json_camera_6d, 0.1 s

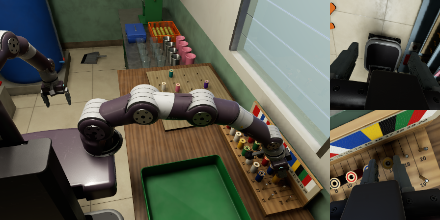R 447 234 886, 46 65 61, 2 68 -73, 30. L -548 -36 1182, -5 73 68, 98 -11 18, 94. Base. Camera 862, 5 -73 -68
{"right": {"position": [0.447, 0.234, 0.886], "rotation": [0.888, -0.346, -0.302, 0.015, 0.681, -0.732], "gripper": 0.030}, "left": {"position": [-0.548, -0.036, 1.182], "rotation": [-0.210, -0.676, 0.706, 0.977, -0.111, 0.185], "gripper": 0.094}, "base": [0.000, 0.000, 0.000]}

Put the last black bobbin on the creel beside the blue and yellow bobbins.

{"right": {"position": [0.421, 0.208, 0.893], "rotation": [0.891, -0.362, -0.273, 0.052, 0.679, -0.732], "gripper": 0.034}, "left": {"position": [-0.549, -0.036, 1.183], "rotation": [-0.210, -0.676, 0.706, 0.977, -0.112, 0.184], "gripper": 0.094}, "base": [0.000, 0.000, 0.000]}
